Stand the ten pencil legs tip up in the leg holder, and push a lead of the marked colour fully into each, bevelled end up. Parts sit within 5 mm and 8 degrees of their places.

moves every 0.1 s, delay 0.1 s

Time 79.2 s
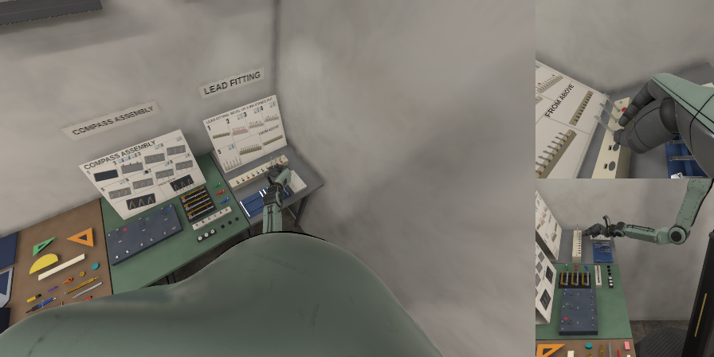C556 R505702403459547578590509542000t520542649i522570650m508552589r487549579e500661260 E514556

R484501454479498489500
R483502454478498489500
R483503454478498489500
R484504456478498489500
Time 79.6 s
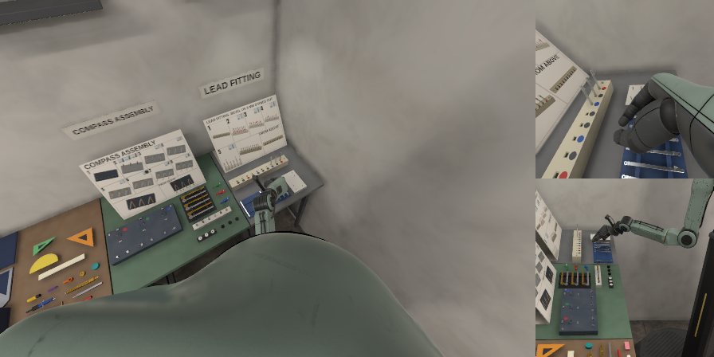C556 R499703382467574558590507542000t520542649i522570650m508552589r487549579e500662248 E514556

R485506461480498491500
R488509468484498492500
R493513481490499495500
R497514492495499498500
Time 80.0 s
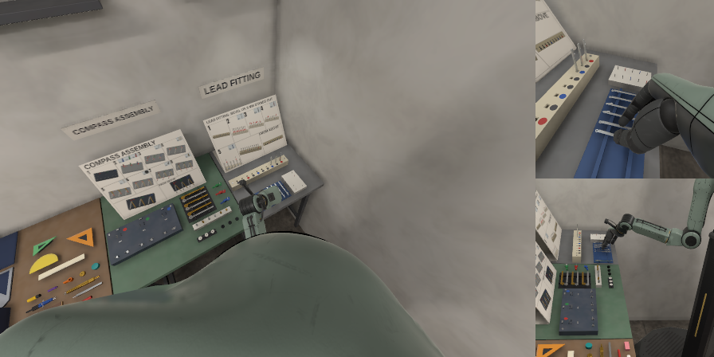C556 R494707365477590537590506542000t520542649i522570650m508552589r487549579e501662244 E514556

R499509499
R500503500
hold
hold
R500504500500501500500
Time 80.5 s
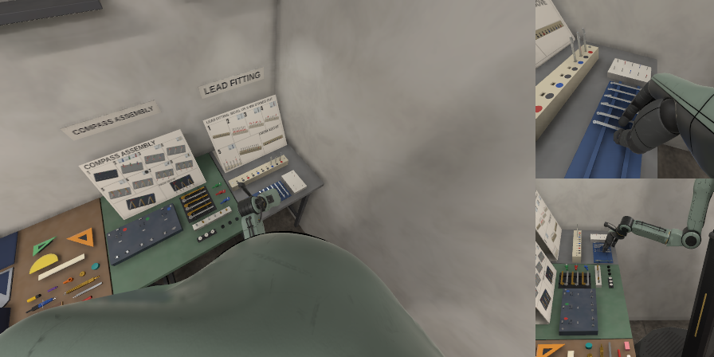C556 R493711364477591534590506543000t520542649i522570650m508552589r487549579e500662244 E514556

R500508501
R500509501500501500500
R500508500
R500505499
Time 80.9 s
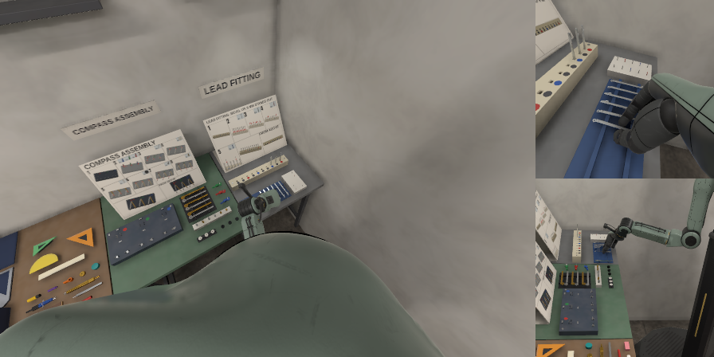C556 R493713364478591534591506542000t520542649i522570650m508552589r487549579e500662244 E514556

R500504499
Ri499502500
Rt500502500i500500501
Rt500505500i500497501
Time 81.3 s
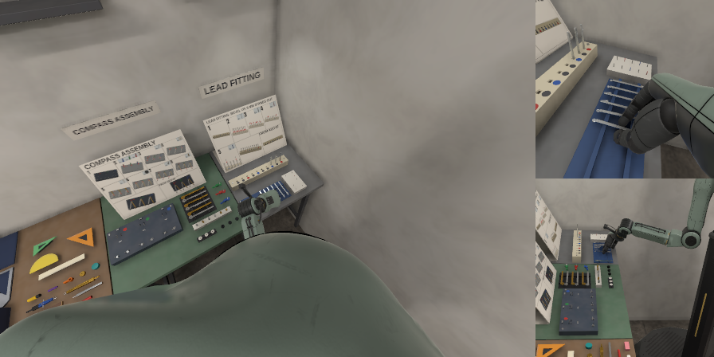C556 R493714364478591535591506542000t520542649i522569650m508552589r487549579e500662245 E514556

Rt500505500
Rt500505500i501494500
Rt500502499i500497499
Rt501506498i501494497m500500499r500500499
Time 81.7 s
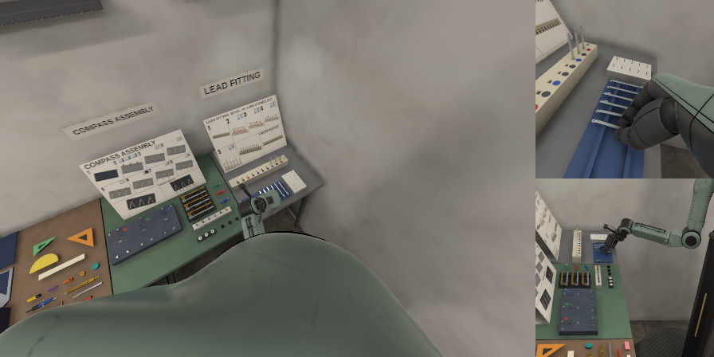C556 R494713364478591535591506541000t520545649i522567651m508552589r487549579e500662245 E514556

Rt501510496i501491496m500500496r500500496
R499503499t501511496i502490495
R499497499m500500496r500500496
R499490500500499500500i502489496m500500496r500500497
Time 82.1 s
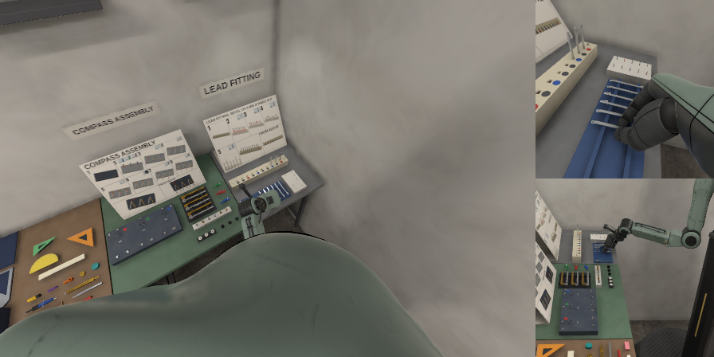C556 R493714364478591535591506541000t520547648i522566650m508552586r487549576e500662244 E514556

R497484502501493497500t501508498i501490497m500500496r500500497
R495483502502487494500t501505499i501494498m500500496r500501497
R492484503503479491500t501504500i501495499m500500497r500501497
R489485505504473489500t501504499m500501498r500501498
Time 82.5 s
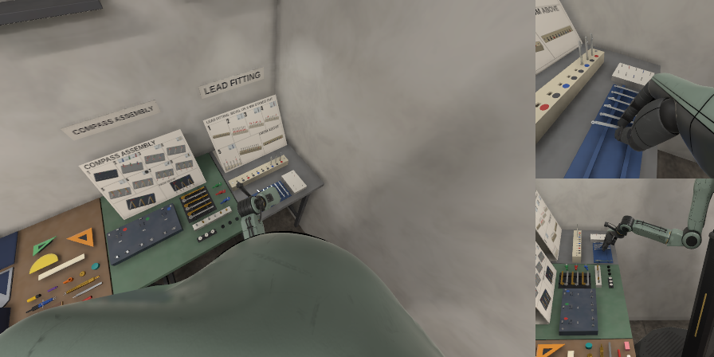C556 R492708364479592534586501551000t519546648i522566650m508552581r487549572e501662243 E514556

R489486505504471488500t501505498i500494498m500501500r500501500
R489486505505471488500t501506498i501492498
R489486505506472489500t501507498i501492497m500500499r500501499
R490488504505474490500t501508498i501491497m500500498r500501498
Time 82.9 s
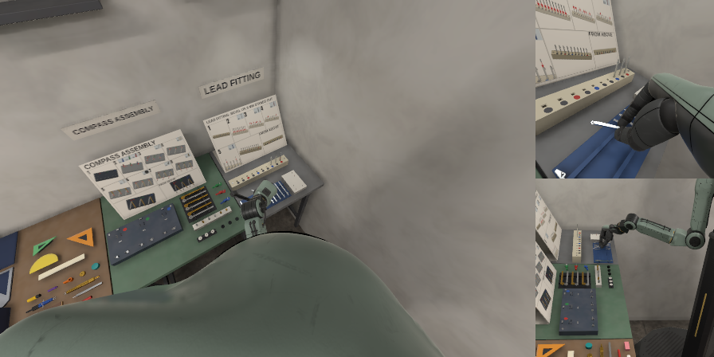C556 R487702366482594530556484581000t519546648i522566651m508553580r487550571e502662238 E514556

R491490504505476491500t501510497i501490496m500501497r500501498
R493491503505478493500t502511497r500500498
R493493503505479494500
R493494502506480494500m500500499
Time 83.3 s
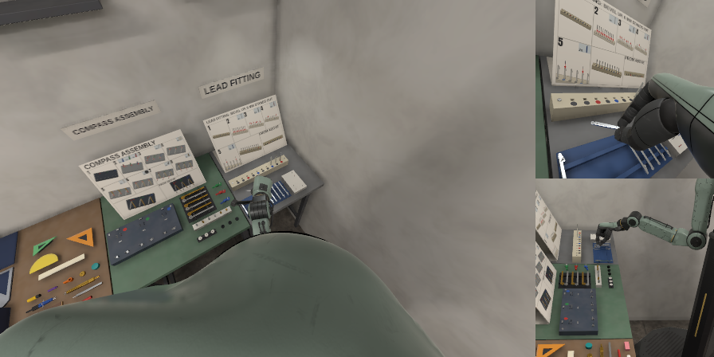C556 R484697368484594531520473594000t519546649i522565650m508554577r487551568e501662236 E514556

R493495502506480494500r499501499
R494496502506480495500
R494496502506480495500
R494496502506479495500
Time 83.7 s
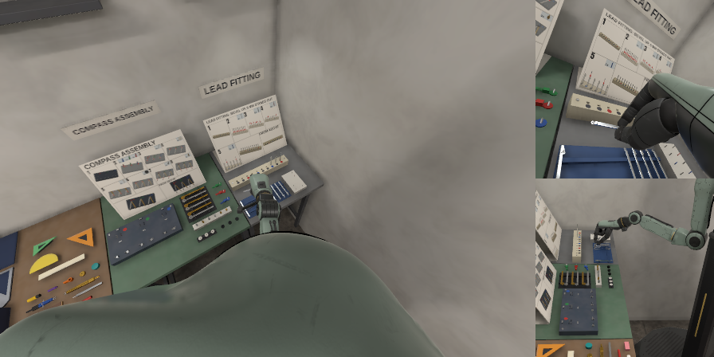C556 R480695369483593534488464592000t519547649i522566650m508554576r486552567e500662237 E514556

R494495503506478495500
R493495503506477495500
R492495502507476494500
R492496502509475493500
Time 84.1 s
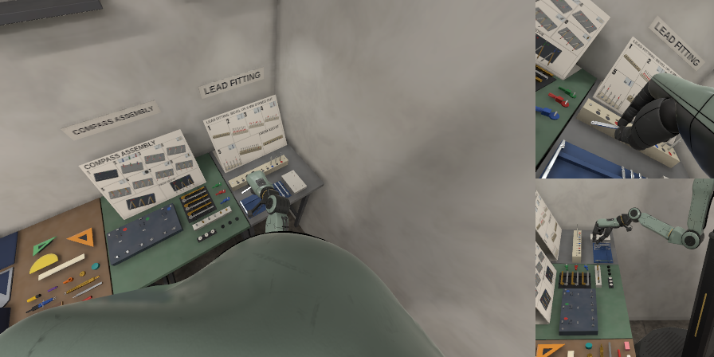C556 R477692370479591537456458579000t519547649i522566650m508554576r486552567e500662243 E514556

R492497502512474492500
R492499501514474492500
R492500500517475492500
R493501500519475491500
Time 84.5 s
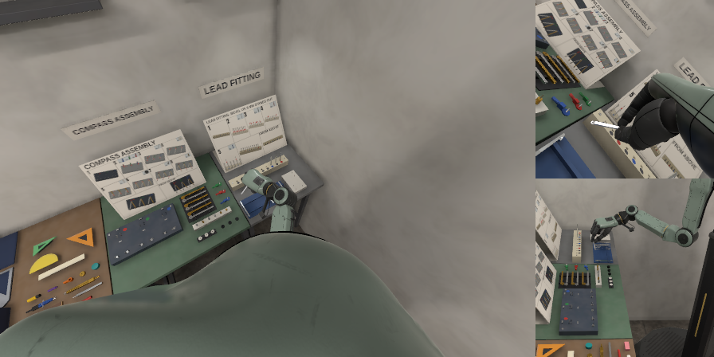C556 R473691371474586544426454548000t519547649i522566650m508554576r486552567e501662251 E514556

R493502499520476491500
R493502500521477492500
R493503500521477492500
R492503503521477492500
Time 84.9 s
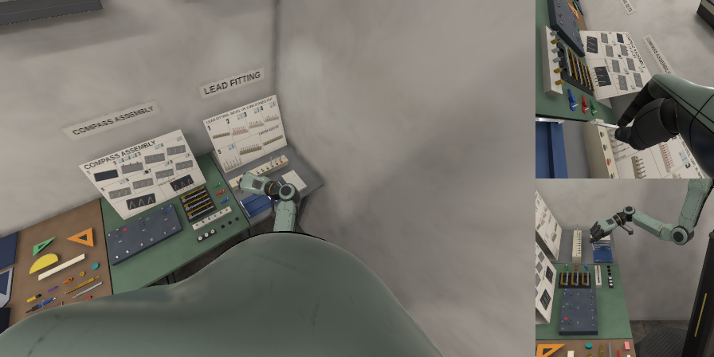C556 R470690372466574559410456503000t519547649i522566650m508554576r486552567e503661257 E514556

R489503510523479492500
R485503519524482493500
R481504528524486495500
R481504530521490497500
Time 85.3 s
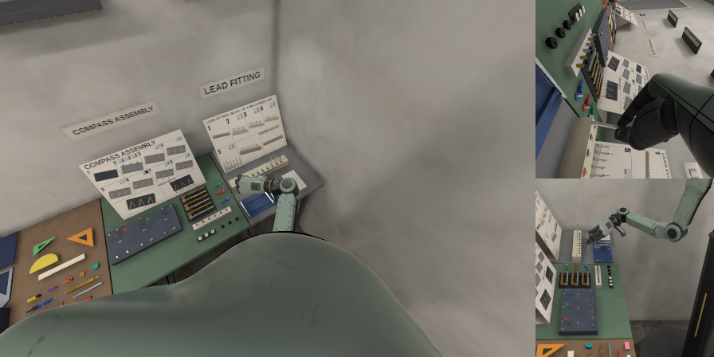C556 R464691377454555569411474462000t519547649i522566650m508554576r486552567e504660267 E514556

R487505522513495498500
R493505511506498499500
R498503504
Rt502507498i501493498
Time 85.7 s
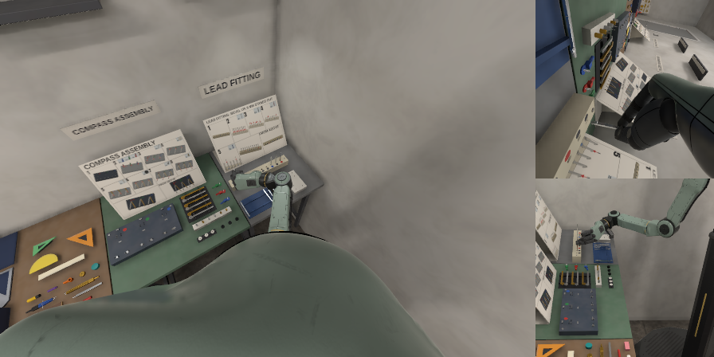C556 R458692386448541575415486449000t519547649i522566650m508554576r486552567e504657277 E514556

Rt502504499i501495499m500500501r501499501
Rm500499502r501499503
Rm500499503r500499503
R500501499t501505498m500499503r500499503
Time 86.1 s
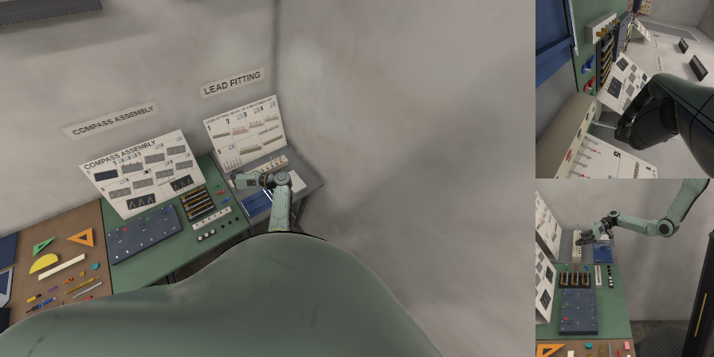C556 R458693387448541575415486449000t520546649i522566651m508554577r487551568e504657278 E514556

R500502499
R501504500
R501505500
R500506500
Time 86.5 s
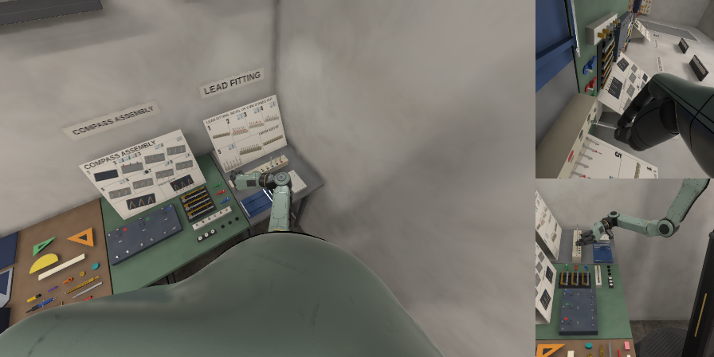C556 R458694387448541575415486449000t520546648i522566651m508553580r487550571e504657278 E514556

R500505500
hold
R500500500
hold
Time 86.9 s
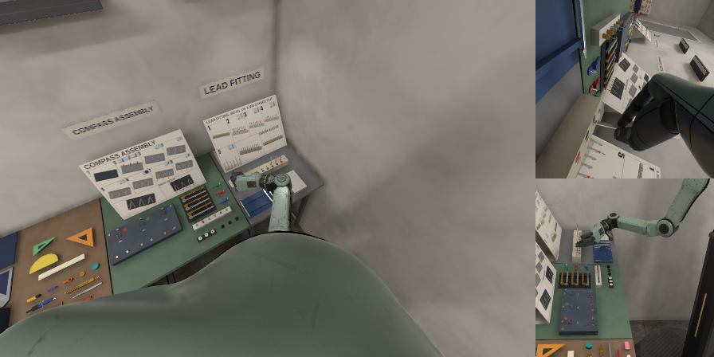C556 R458696387448541575415486449000t520546648i522566651m508553580r487550571e504657278 E514556

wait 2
R499501501
R499504501
R500507501
R500511500
